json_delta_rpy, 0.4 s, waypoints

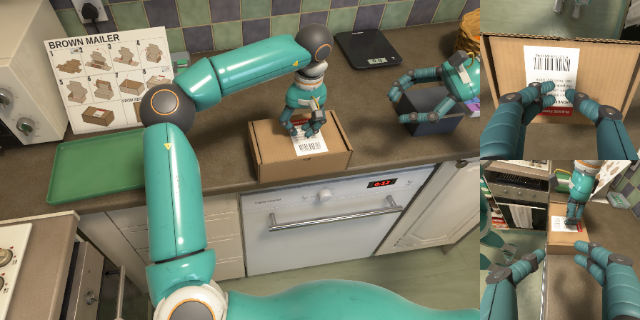R 512 -147 1140, -5 80 -59, 95 21 21, 42, tips 0 -30 146, 12 29 146, -12 29 147. L 528 53 1041, 0 0 -100, -24 97 0, 14, tips 0 16 145, 12 -16 146, -12 -14 146. Base. Camera -21 126 1617, 61 9 -79, 9 -100 -5

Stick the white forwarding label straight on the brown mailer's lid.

{"right": {"position": {"x": 1.1, "y": 0.2, "z": -0.6}, "rotation": {"roll": 0.0, "pitch": 0.1, "yaw": 0.0}, "thumb": {"thumb_x": 0.0, "thumb_y": 0.1, "thumb_z": 0.0}, "index": {"index_x": 0.0, "index_y": -0.4, "index_z": -0.1}, "middle": {"middle_x": 0.0, "middle_y": 0.1, "middle_z": 0.0}}, "left": {"position": {"x": 6.9, "y": 2.2, "z": -5.0}, "rotation": {"roll": 0.2, "pitch": 0.1, "yaw": 0.1}, "grip": 0.16, "thumb": {"thumb_x": 0.0, "thumb_y": 3.2, "thumb_z": 1.2}, "index": {"index_x": 0.0, "index_y": -0.8, "index_z": 0.2}, "middle": {"middle_x": 0.0, "middle_y": -6.1, "middle_z": 2.1}}, "base": {"forward": -0.1, "left": -0.1, "turn_left": 0.0}}
